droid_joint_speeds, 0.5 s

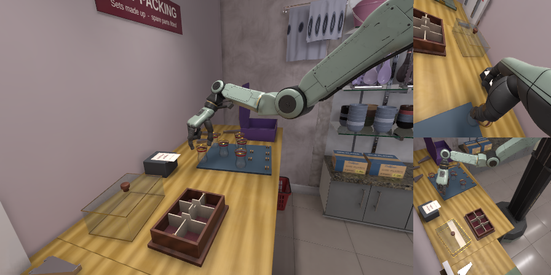R joints 22 41 60 37 -90 -72, 728 -123 125, 0 2 -100, 59 81 2, 41, tips 19 15 149, 19 97 150, 8 53 89, -13 49 80. Torso joints 743. Camera 309 581 441, 45 -83 -33, -88 -46 -6

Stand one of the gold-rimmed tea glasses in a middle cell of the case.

[0.07, 0.19, -0.34, -0.04, 0.14, -0.06, 0.64, 0.000, 0.000, 0.000, 0.000, 0.000, 0.000, 0.000, 0.000, 0.000, 0.000, 0.000, 0.000, 0.000]
